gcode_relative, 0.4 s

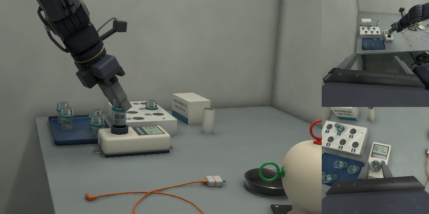R 456 -355 111, 46 -30 -84, -55 -84 0, 35. L 399 59 283, 39 -73 -57, -87 -48 3, 110. Camera -445 -788 343, 91 34 -23, 36 -93 3

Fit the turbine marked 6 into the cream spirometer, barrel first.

T1 G91 G1 X-0.1 Y0.1 Z-4.5 A0.0 B0.0 C0.0 S24.6
